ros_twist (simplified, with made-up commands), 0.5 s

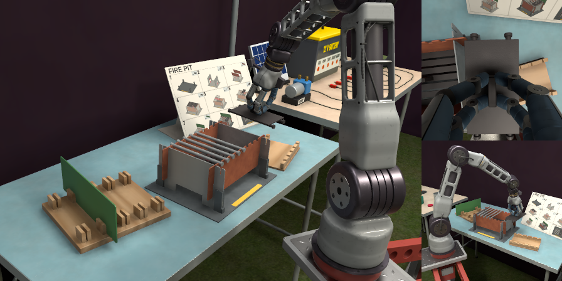R 279 -535 201, 11 -26 -96, -90 -43 1, 5, tips 18 -10 146, 18 11 146, -18 11 146, -18 -10 146. Base. Camera 972 585 681, -39 -82 -42, -91 41 6

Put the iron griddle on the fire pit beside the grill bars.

twist: {linear: {x: 0.174, y: 0.067, z: 0.005}, angular: {x: 0.00, y: 0.00, z: 0.12}}
gripper: {position: 0.000}
thumb: {thumb_x: 0.000, thumb_y: 0.000, thumb_z: 0.000}
index: {index_x: 0.000, index_y: 0.000, index_z: 0.000}
middle: {middle_x: 0.000, middle_y: 0.000, middle_z: 0.000}
ring: {ring_x: 0.000, ring_y: 0.000, ring_z: 0.000}
cmd_vel: {linear: {x: 0.000, y: 0.000}, angular: {z: 0.000}}
